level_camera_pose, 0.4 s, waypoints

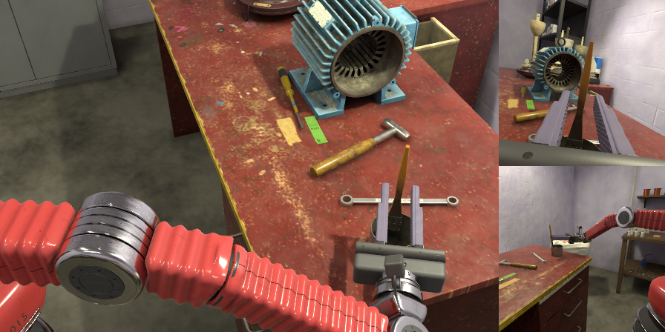R 221 702 667, 19 -9 98, 98 -2 -19, 36. Camera 834, -3 69 73, 100 4 0
R555675417519491598598498481036

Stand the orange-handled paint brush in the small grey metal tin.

R554675412519491598598498481085
